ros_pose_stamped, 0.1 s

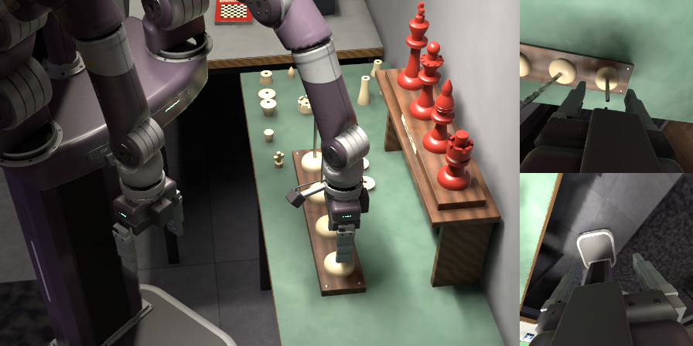R 315 -152 202, 0 0 -100, 0 -100 0, 94. L 494 139 90, 1 0 -100, 71 -70 1, 73. Base. Camera 1049 -726 1163, -49 57 -66, 77 64 -2
right_pose: {position: {x: 0.3155, y: -0.1522, z: 0.2016}, orientation: {x: -1.000, y: 0.000, z: 0.002, w: 0.000}}
right_gripper: {position: 0.0940}
left_pose: {position: {x: 0.4936, y: 0.1393, z: 0.0896}, orientation: {x: 0.922, y: 0.386, z: 0.004, w: 0.003}}
left_gripper: {position: 0.0727}
base: {forward: 0.0000, left: 0.0000, turn_left: 0.000}

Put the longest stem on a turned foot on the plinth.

right_pose: {position: {x: 0.3153, y: -0.1524, z: 0.2017}, orientation: {x: -1.000, y: 0.000, z: 0.001, w: 0.000}}
left_pose: {position: {x: 0.4890, y: 0.1448, z: 0.1457}, orientation: {x: 0.927, y: 0.376, z: 0.002, w: 0.003}}
base: {forward: 0.0001, left: 0.0000, turn_left: 0.000}
